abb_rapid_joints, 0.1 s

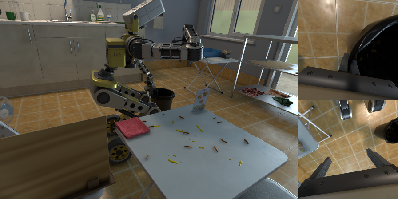R joints 93 41 -71 114 101 -108 75, 377 -144 743, 0 0 -100, 0 100 0, 110. L joints 34 59 -89 83 53 -36 -48, 328 372 272, 12 0 -99, 99 -1 12, 6. Torso joints 89. Base. Camera -228 -1237 1012, 29 86 -41, 95 -30 4
T_ROB_R: MoveAbsJ [93.0,40.8,-71.5,113.7,100.6,-107.7,74.9], vmax, fine, tool0;
T_ROB_R: g_MoveTo 110.0;
T_ROB_L: MoveAbsJ [34.2,59.3,-89.0,82.6,53.1,-35.9,-48.3], vmax, fine, tool0;
T_ROB_L: g_MoveTo 5.7;
Set_torso [88.5];
Set_base [0.0,0.0,0.0];

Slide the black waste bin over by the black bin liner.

T_ROB_L: MoveAbsJ [33.9,59.6,-88.8,83.0,52.0,-35.4,-47.5], vmax, fine, tool0;
T_ROB_L: g_MoveTo 0.4;
Set_base [6.2,0.4,-0.6];
